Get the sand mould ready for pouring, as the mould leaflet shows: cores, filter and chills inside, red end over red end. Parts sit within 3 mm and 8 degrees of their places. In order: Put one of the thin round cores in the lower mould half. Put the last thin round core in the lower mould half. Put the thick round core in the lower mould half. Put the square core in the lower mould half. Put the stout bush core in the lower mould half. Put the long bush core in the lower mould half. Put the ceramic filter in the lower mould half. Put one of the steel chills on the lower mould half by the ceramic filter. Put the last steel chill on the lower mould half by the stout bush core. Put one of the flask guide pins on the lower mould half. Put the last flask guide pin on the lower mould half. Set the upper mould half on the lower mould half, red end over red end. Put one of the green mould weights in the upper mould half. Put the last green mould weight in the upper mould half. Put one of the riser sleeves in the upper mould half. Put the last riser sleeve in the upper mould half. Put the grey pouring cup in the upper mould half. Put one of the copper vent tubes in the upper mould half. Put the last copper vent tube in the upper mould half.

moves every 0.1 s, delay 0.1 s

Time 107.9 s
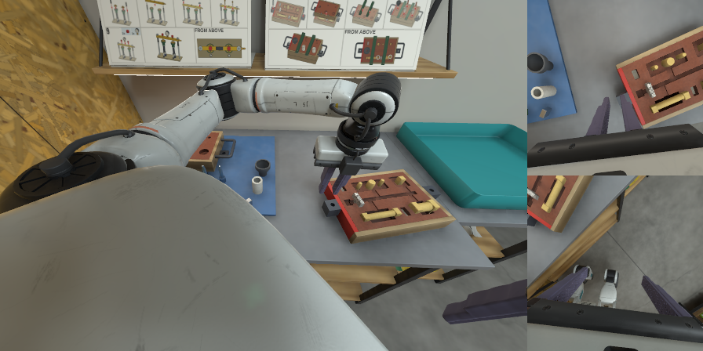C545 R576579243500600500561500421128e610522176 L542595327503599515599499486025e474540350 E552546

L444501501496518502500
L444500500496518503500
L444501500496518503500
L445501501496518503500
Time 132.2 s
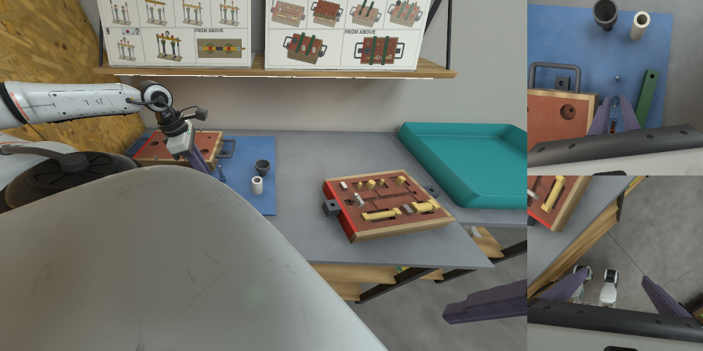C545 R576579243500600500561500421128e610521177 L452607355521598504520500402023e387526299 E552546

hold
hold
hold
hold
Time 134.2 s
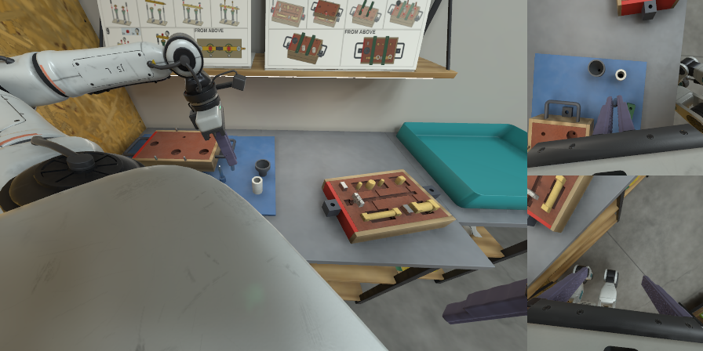C545 R576579243500600500561500421128e610521177 L481585346520598504519500402010e397527318 E552546

L552503483
L552503484
L552504484
L552504484500501500500e561523532
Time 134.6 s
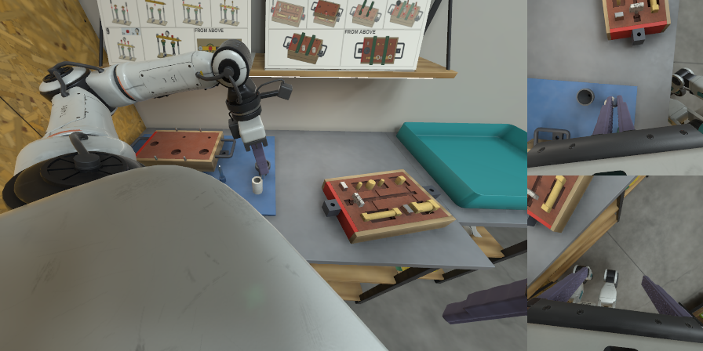C545 R576579243500600500561500421128e610521177 L504587338520598504519500402010e417536338 E552546

L551503483
L552502483
L552504483
L551504484500501499500
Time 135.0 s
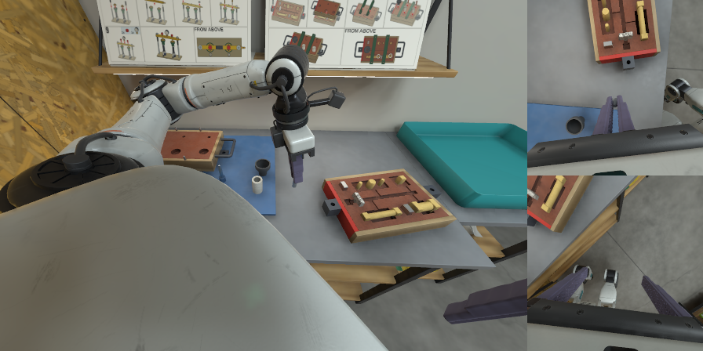C545 R576578243500600500561500421128e609521177 L527588331520598504518500402010e445544349 E552546

L549507484
L544511486
L529515491
L514516496
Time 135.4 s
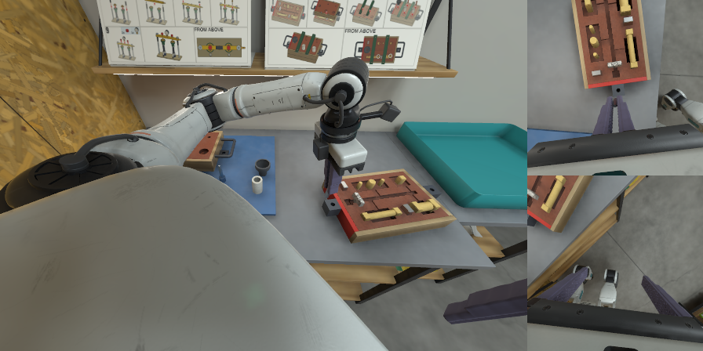C545 R576578243500600500561500421128e609521177 L548591324519598504517500401010e469549350 E552546

L504510498
hold
L500501500
hold
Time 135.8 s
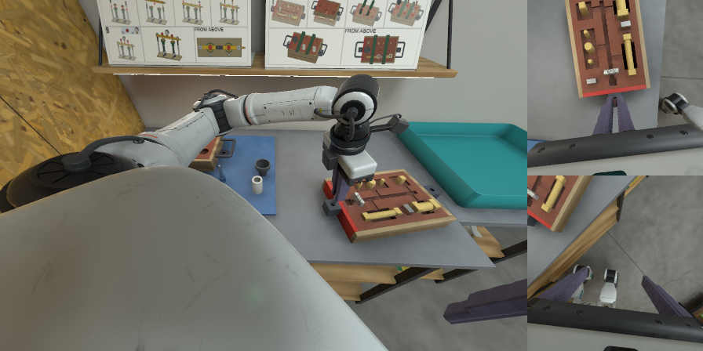C545 R576578243500600500561500421128e609521177 L552596323520598504517500401010e472551349 E552546

hold
hold
L499499500
hold
hold
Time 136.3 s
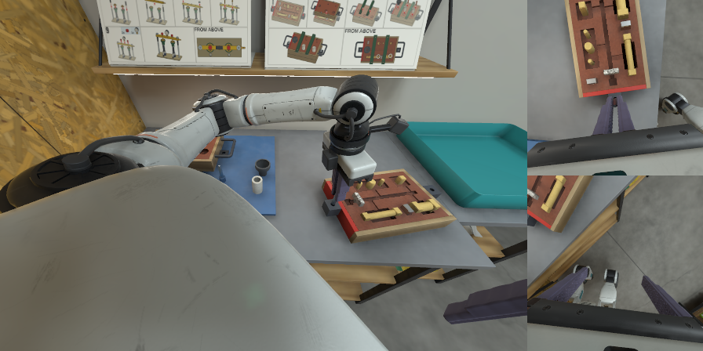C545 R576578243500600500561500421128e609521177 L552596323520598504517500401010e472551349 E552546

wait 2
L501501501
L501503501
L500505500
L500505500
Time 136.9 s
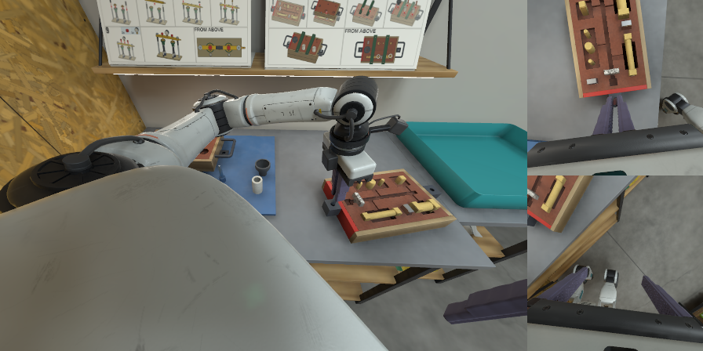C545 R576578243500600500561500421128e609521177 L552597323520598504517500401010e472551349 E552546

L500505500
L500505500
L500505500
L500505500
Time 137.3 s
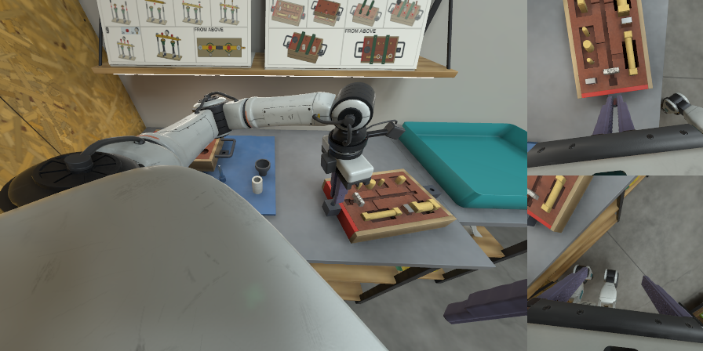C545 R576578243500600500561500421128e609521177 L552599323520598504517500401010e471552349 E552546

L500505500
L500505500
L500505500
L500505500
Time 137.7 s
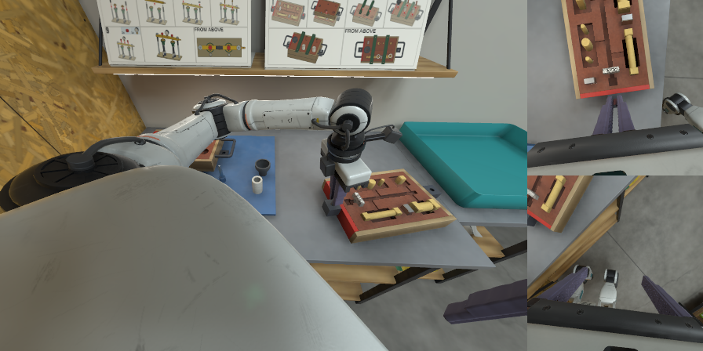C545 R576578243500600500561500421128e609521177 L552601323520598504517500401010e471553349 E552546

L500505500
L500505500
L500505500
L499504500
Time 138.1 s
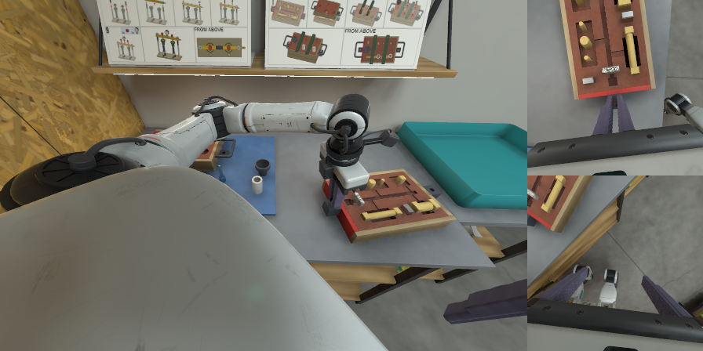C545 R576578243500600500561500421128e609521177 L552604323520598504517500401010e470554349 E552546

hold
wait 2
L500501500500500500510
hold
hold
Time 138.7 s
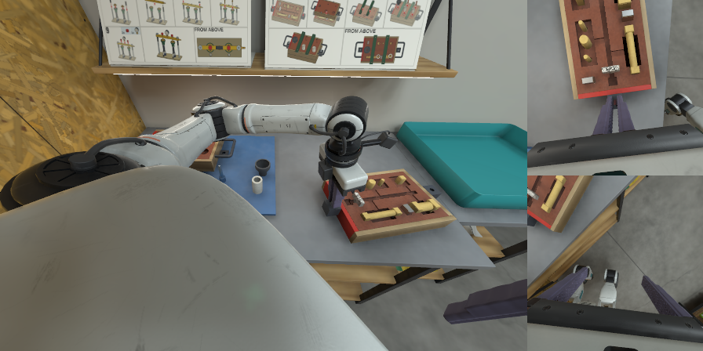C545 R576578243500600500561500421128e610521177 L552604323521598504517500401010e470554349 E552546

hold
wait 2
L500496500
L499488500
L499479500
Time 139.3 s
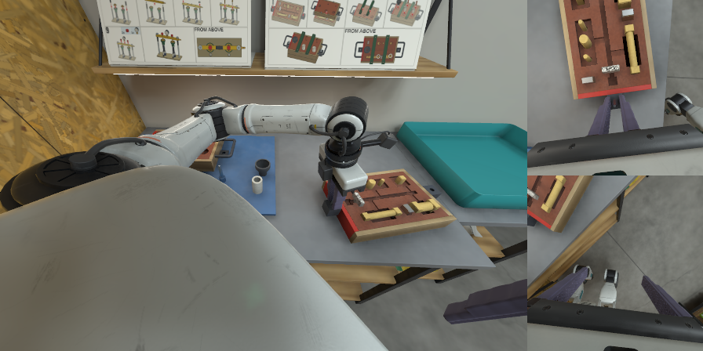C545 R576578243500600500561500421128e609521176 L552604323521598504517500401020e470554349 E552546

L500472500
L496472501500501499500
L487478505500502498500
L475485510500504497503
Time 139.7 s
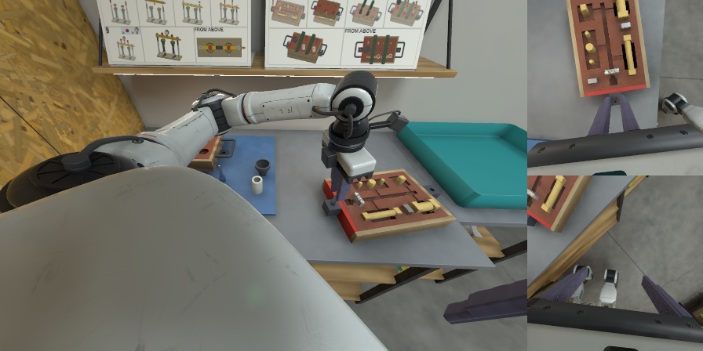C545 R576578243500600500561500421128e609521177 L551593323521598504516500401020e470550349 E552546

L463491514500506495500
L455496516501507494500
L452499517501507494500
L452501517500507494500
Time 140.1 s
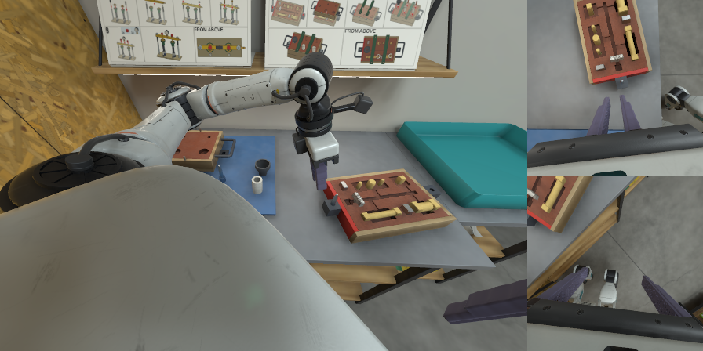C545 R576578243500600500561500421128e609521176 L536589329529596503509500400023e448547350 E552546

L453502518500508494500
L453503518500508494500
L452503517499507493500
L452502517499507493500
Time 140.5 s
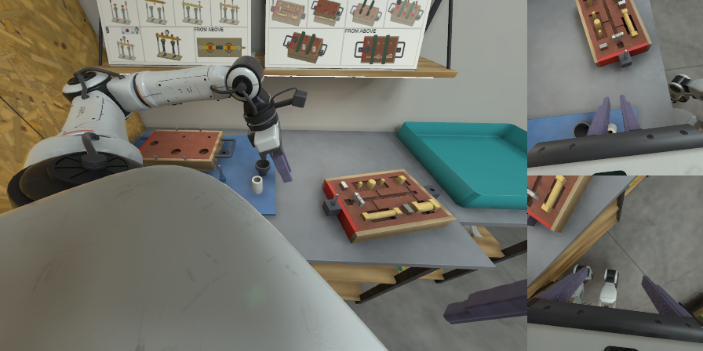C545 R576578243500600500561500421128e610521176 L515589337538592499497500400023e415535336 E552546

L452502518500507494500e459475450
L452503518499508494500
L452503518499508494500
L452504517499508494500
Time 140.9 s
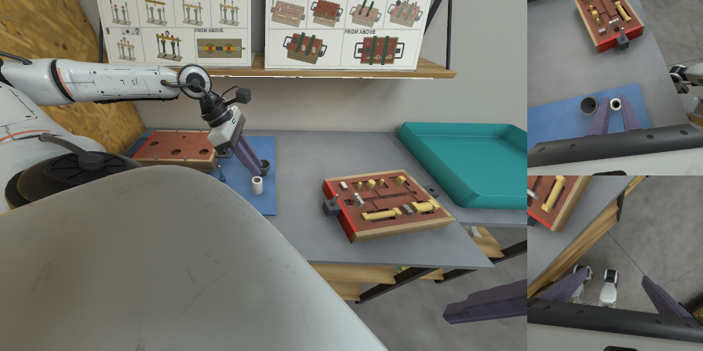C545 R576579243500600500561500421128e610521177 L494591344548588493486500401023e396523315 E552546

L452503516499508494500
L453503516499508494500
L455503516499508495500e493511489
L462503513499507496500
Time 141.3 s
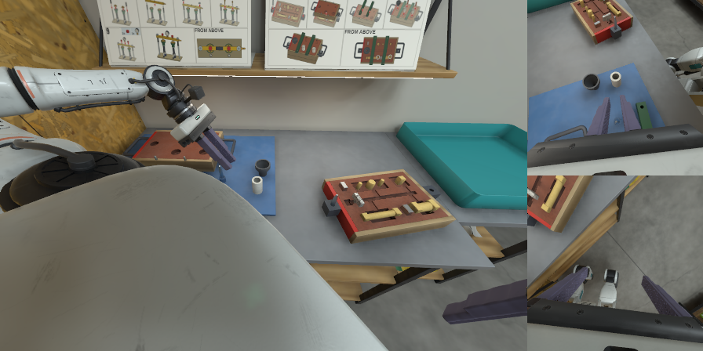C545 R576579243500600500561500421128e610521176 L473592351555582486475500403023e389524303 E552546

L473503509499505497500
L484502505
L494501502500501500500
hold
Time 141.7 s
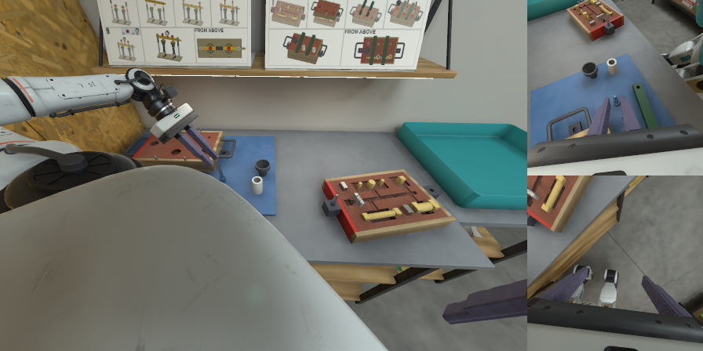C545 R576579243500600500561500421128e610521176 L461593356559579481468500405023e388527302 E552546

hold
L500500500
hold
hold
L508507497
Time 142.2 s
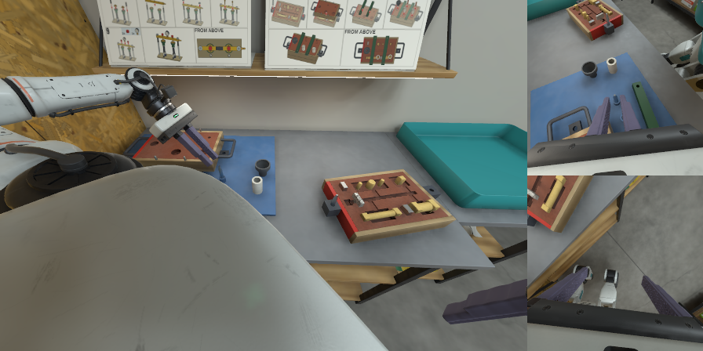C545 R576579243500600500561500421128e610521177 L460593356559579481468500405023e388527302 E552546

L515513495
L515518495
L511520496499500500500
L505521498
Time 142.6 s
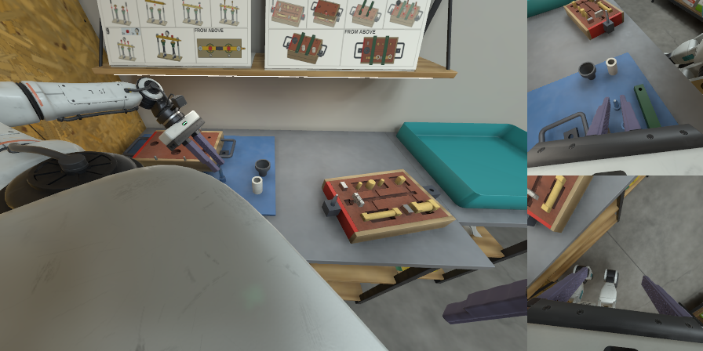C545 R576579243500600500561500421128e609521177 L466599354558579480468500405023e389528304 E552546

L501519500
L500511500
hold
hold
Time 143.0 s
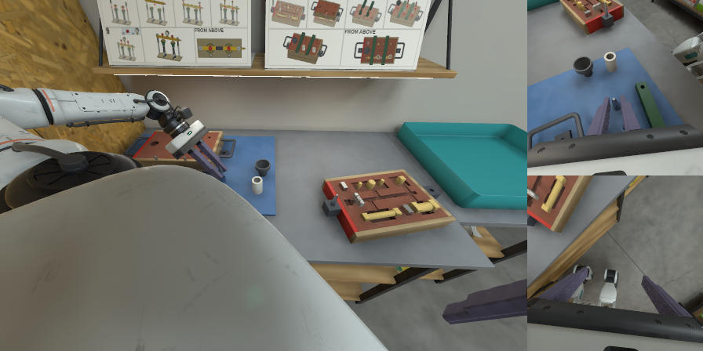C545 R576579243500600500561500421128e610521176 L467606354559579480468500405023e390529306 E552546

L500500500500500500476
hold
hold
hold
hold
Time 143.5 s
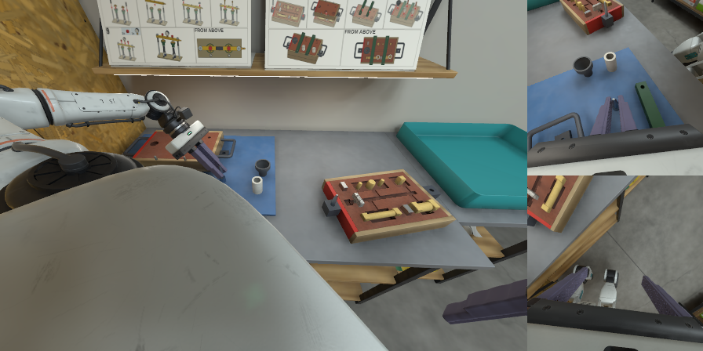C545 R576579243500600500561500421128e610521177 L467606354559579480468500405011e390529306 E552546

hold
hold
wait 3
L500491500
L501482500
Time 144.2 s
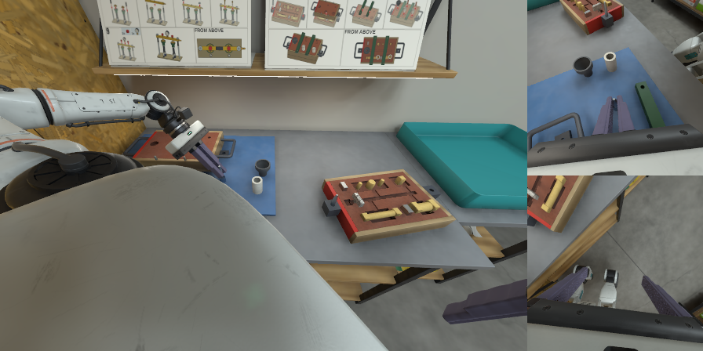C545 R576579243500600500561500421128e610521176 L467605354559579480468500405010e390529306 E552546

L506471499
L514465498500499500500
L529468497500498500500e502498504
L543475496500496499500e507501514
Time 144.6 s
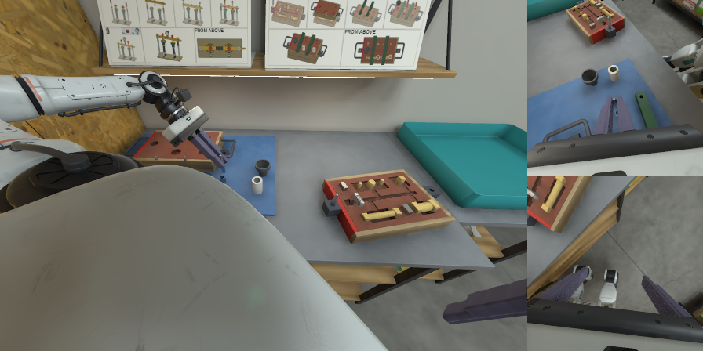C545 R576579243500600500561500421128e610521177 L471592353558579481469500405010e390526305 E552546

L551484496500496499500e509501519
L553490495500496499500e513501524
L554494494500495499500e516504527
L554497494500495499500e518507529
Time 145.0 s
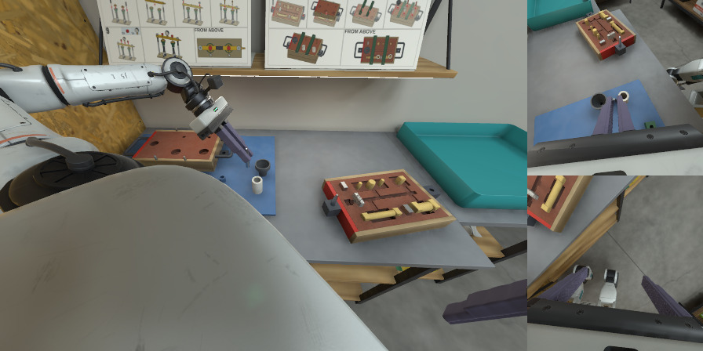C545 R576578243500600500561500421128e609521177 L493586351559579484475500403010e394526313 E552546

L554498495500495499500
L554499495500495500500
L554500495500495500500
L554499495500495499500
